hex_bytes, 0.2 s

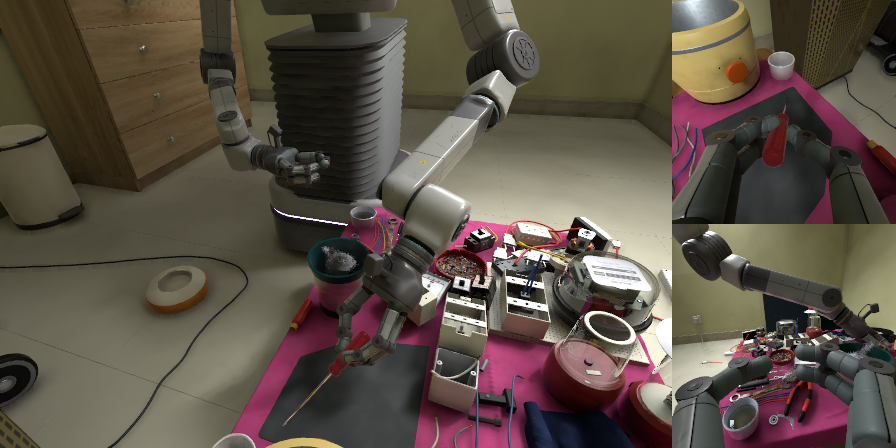R -39 305 690, 88 0 -48, -48 0 -88, 21, tips 0 -20 129, 12 18 130, -12 19 130. L 2 415 310, -60 61 -52, -61 7 79, 4, tips 0 9 144, 12 -12 146, -12 -12 147. Camera 750, -2 55 84, 100 4 0

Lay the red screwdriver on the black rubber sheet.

800800800800800800D3C80080080080080080080080080071780F83D800800800FFF800800800800800800800800800
